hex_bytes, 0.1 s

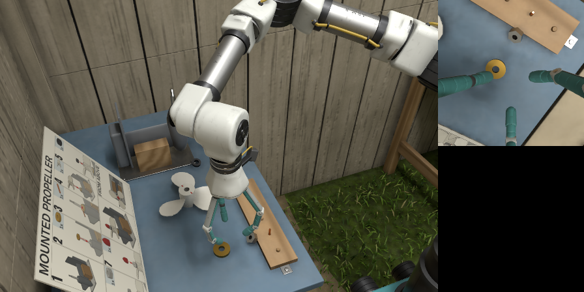R -9 701 515, 1 100 0, 32 0 -95, 55, tips 0 -34 200, 29 17 199, -29 17 199. Base. Camera 1583, -3 66 75, 100 5 0

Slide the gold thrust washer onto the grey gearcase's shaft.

7D77B8890800800800AFA800800800800800800800800800800800800
